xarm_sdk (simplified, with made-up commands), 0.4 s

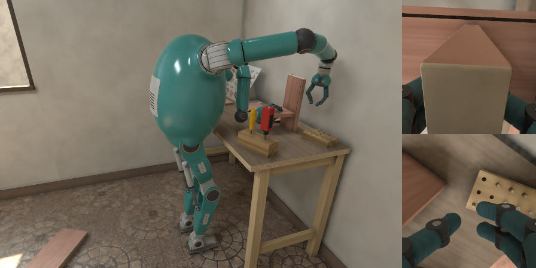R 579 -238 954, -4 6 -100, 54 -84 -8, 15, tips 0 -17 146, 12 15 147, -12 15 147. L 471 -100 864, 100 -10 0, 0 1 -100, 11, tips 0 14 144, 12 -14 146, -12 -14 146. Base. Camera -434 -1180 1325, 34 85 -41, 93 -37 1
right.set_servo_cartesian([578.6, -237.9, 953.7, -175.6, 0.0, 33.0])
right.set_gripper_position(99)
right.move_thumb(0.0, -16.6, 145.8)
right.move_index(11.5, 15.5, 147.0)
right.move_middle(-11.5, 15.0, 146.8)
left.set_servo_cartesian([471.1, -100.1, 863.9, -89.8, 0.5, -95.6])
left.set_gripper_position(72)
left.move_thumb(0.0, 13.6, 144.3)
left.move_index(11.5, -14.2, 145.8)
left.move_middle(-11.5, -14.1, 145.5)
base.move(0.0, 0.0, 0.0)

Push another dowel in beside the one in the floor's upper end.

right.set_servo_cartesian([548.7, -280.0, 874.1, -178.9, 0.1, 27.1])
right.set_gripper_position(101)
right.move_thumb(0.0, -16.7, 146.0)
right.move_index(11.5, 15.9, 147.0)
right.move_middle(-11.5, 15.0, 147.1)
left.set_servo_cartesian([470.4, -100.1, 862.5, -89.8, 0.5, -95.6])
left.set_gripper_position(0)
left.move_thumb(0.0, -25.5, 116.8)
left.move_index(11.5, 23.3, 122.1)
left.move_middle(-11.5, 22.5, 122.6)
base.move(0.0, -0.1, 0.0)
